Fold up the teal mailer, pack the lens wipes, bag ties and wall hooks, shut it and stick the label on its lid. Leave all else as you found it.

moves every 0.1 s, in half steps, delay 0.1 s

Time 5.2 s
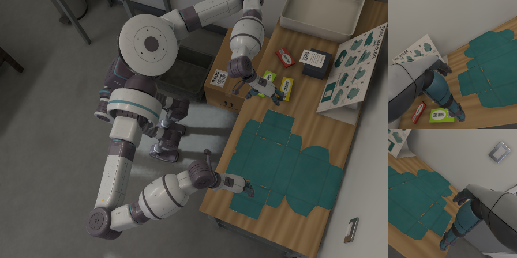C569 R496884327501600500597499477119t521486652i530630654m506630655e369862288 L533894431500600500403500523119t522514652i530370654m506370654e524857551

hold
R500496500 L500498500
R500490500e498488501 L500490500e500510497
R500482500e496476501 L500480500e501518492
R498474501e494462502 L500474500e500512490
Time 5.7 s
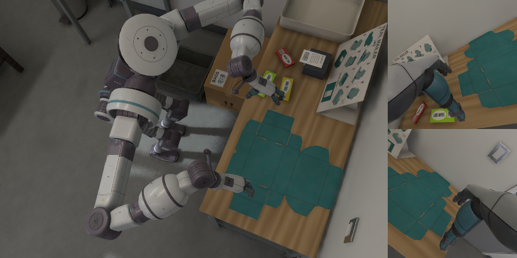C569 R496882327501600500597499477119t521486652i530630654m506630655e368859288 L533891431500600500403500524119t522514652i530370654m506370654e525859550

R498466501e492450503 L500468500e497500492
R500458500e491438504 L498458501e495488494
R500452500e489428505 L497452500e496484491
R500446500e489424505 L499448498e497484490
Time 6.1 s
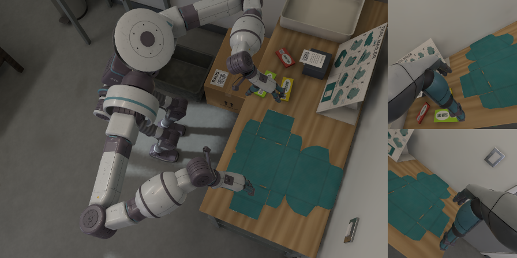C569 R496873327501600500597499477119t521486652i530630654m506630655e367845289 L533882431500600499403500523119t522514652i530370654m506370654e524857549

R500448500e489428505 L500450500e497480490
R500460500e491442504 L500458500500500497500e496478495
R500466500e492452503 L500466500e495478496
R500462500499500498500e492446503 L502464499e495474496
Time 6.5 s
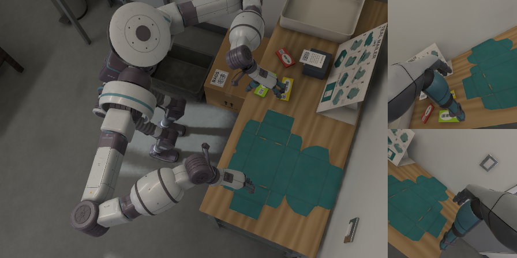C569 R496863327501600500597499477119t521486652i530630654m506630655e365831290 L533872431501600499403501524119t522514652i530370654m506370654e523853547

R500454500e492436506 L500456500e495470496
R500456500e492438506 L500456500e495470496
R500458500e494440505 L500458500e496472495
R500464500e494448505 L500462500e495472496
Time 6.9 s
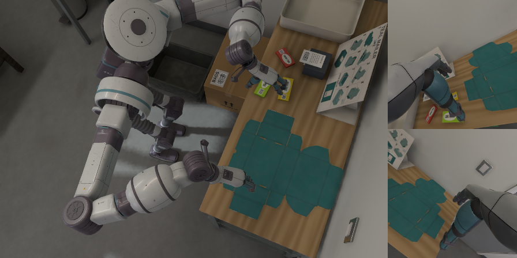C569 R496854327501600499597499477119t521486652i530630654m506630655e363817291 L533863431501600499403501524119t522514652i530370654m506370654e522846546

R500460500e494446505 L500460500e495472496
R500458500502500499500e494444505 L500458500e495470496
R500458500e494442505 L500458500e493468498
R500456500e495438506 L500458500e493464498
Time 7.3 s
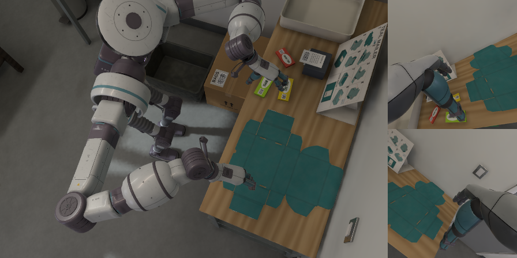C569 R496845327502600500597498477119t521486652i530630654m506630655e362804293 L533854431501600499403501524119t522514652i530370654m506370654e521840545

R500458500e495438506 L500458500e493466498
R500460500e495440506 L500460500e492468499
R500458500e493438508 L500456500e490464500
R500456500499500498500e493436508 L498456501e490464500
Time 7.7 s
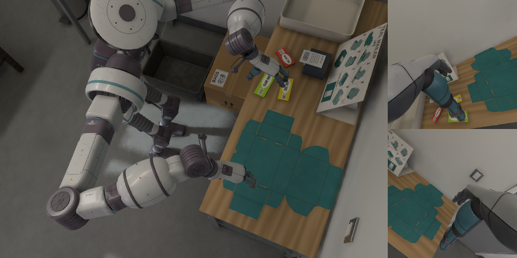C569 R496835327502600500597498477119t521486652i530630654m506630655e361790294 L533844431501600499403501524119t522514652i530370654m506370654e519832545

R498456501e493436508 L498458501e489464498
R497458500e493434508 L500458500499500498500e487462499
R500456500e494430509 L500458500e486462501
R500460500e494432509 L498460501e484462499
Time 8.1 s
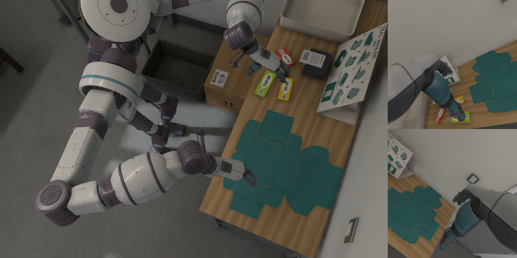C569 R496826327502600499597498477119t521486652i530630654m506630655e360775296 L533835431501600499403501524119t522514652i530370654m506370654e516824545

R500460500e493432510 L500460500e484464499
R497462500e493434510 L499462498e482466499
R498460501e494428512 L499460498e479464498
R500460500e496422515 L500460500e476462501
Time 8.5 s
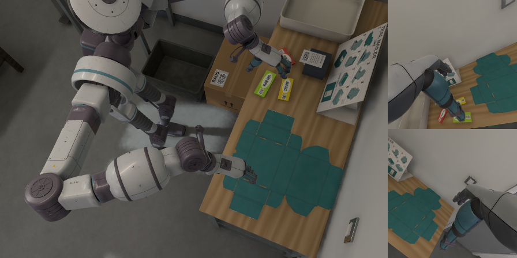C569 R496817327502600499597498477119t521486652i530630654m506630655e359760299 L533826431501600499403501524119t522514652i530370654m506370654e512816545

R500464500e497422517 L498466501e473468500
R500474500e500426517 L501476502e471474501
R502482499e503430518 L503484500500500500500e468478501
R503494500501500502500e507452512 L503494500501500502500e476496498
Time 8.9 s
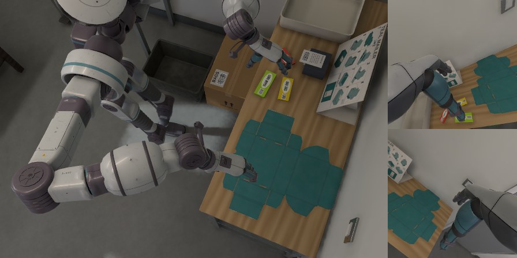C569 R496811327502600499597498477119t521486652i530630654m506630655e359743303 L533820431501600499403501524119t522514652i530370654m506370654e506810545

R504502499e508478507 L502504499e488512494
R503510498501500502500 L502512499e498520494
L502498499500500500500
hold
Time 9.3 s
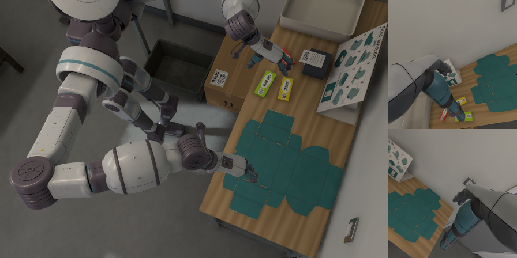C569 R497812327500600500597500477119t521486652i530630654m506630655e360740304 L533822431499600500403499524119t522514652i530370654m506370654e504812544

hold
hold
B500498499
B499494497
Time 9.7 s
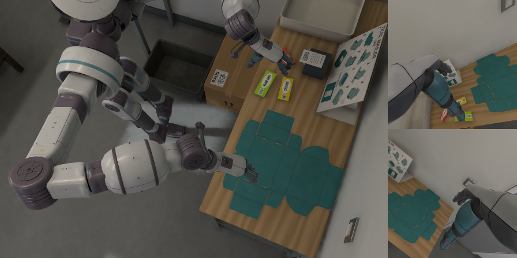C569 R496812327501600500597499477119t521486652i530630654m506630655e360740303 L533821431500600500403500524119t522514652i530370654m506370654e505812544

B499489495
B498483492
B498478489
B497474487
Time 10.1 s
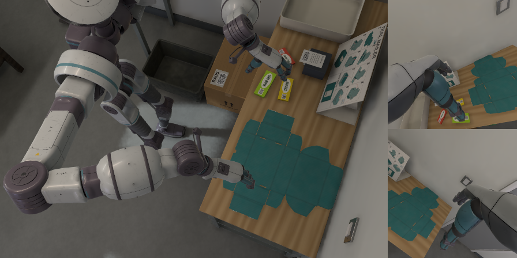C569 R491812318500600500597499475119t521486652i530630654m506630655e354740297 L530821421499600500403499526119t522514652i530370654m506370654e504812534

B497470485
B497467484
B496466483
B496465482
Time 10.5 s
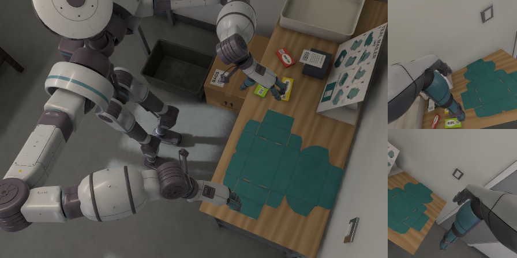C569 R479812299501600500595499470119t521486652i530630654m506630655e341740285 L523821400499600500405500531119t522514652i530370654m506370654e503812515

B496465482
B496465483
B497467484
B497470485
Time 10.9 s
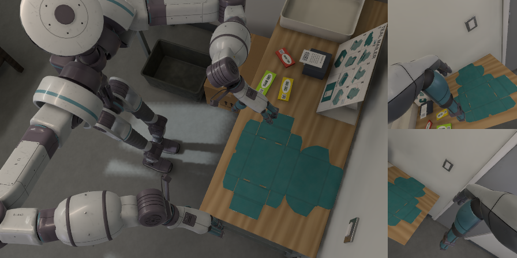C569 R464812279501600500594499465119t521486652i530630654m506630655e326740273 L514821377500600500407500536119t522514652i530370654m506370654e500812493

B497474487
B498478489
B498482491
B499487494
